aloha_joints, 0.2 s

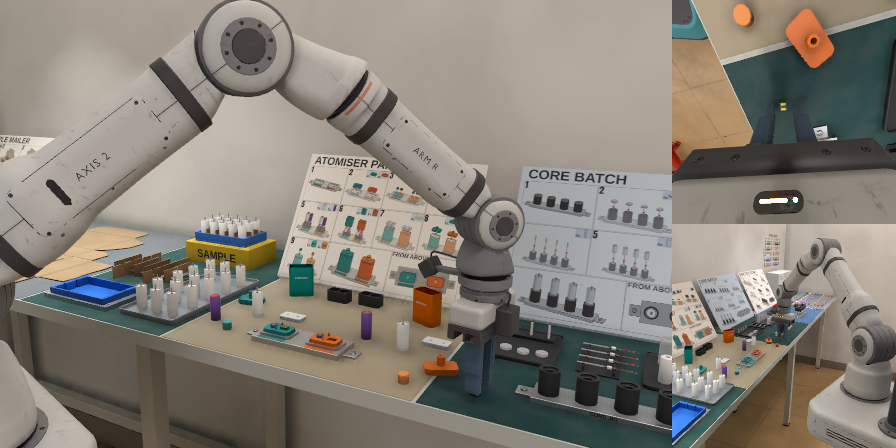R joints 28 46 84 0 51 54, 609 -293 824, 0 0 -100, 99 14 0, 23. Torso joints 429. Base. Camera -61 -696 1208, 68 70 -21, 72 -70 0
[0.490, 0.795, 1.460, 0.000, 0.891, 0.943, 0.21, 0.429, 0.000, 0.000, 0.000]

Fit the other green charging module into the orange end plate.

[0.490, 0.802, 1.469, 0.000, 0.873, 0.953, 0.21, 0.429, 0.000, 0.000, 0.000]
